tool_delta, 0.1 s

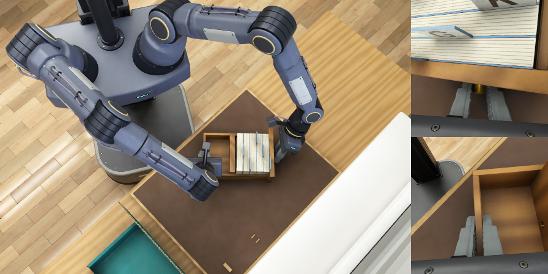R -6 1323 406, 1 77 64, 100 0 -2, 8. L 231 1330 403, -32 86 -39, 3 42 91, 18. Base. Camera 1369, 0 94 33, 100 0 0

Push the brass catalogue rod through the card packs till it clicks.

R501501500501500499492 L518500505500502500482 B500500500
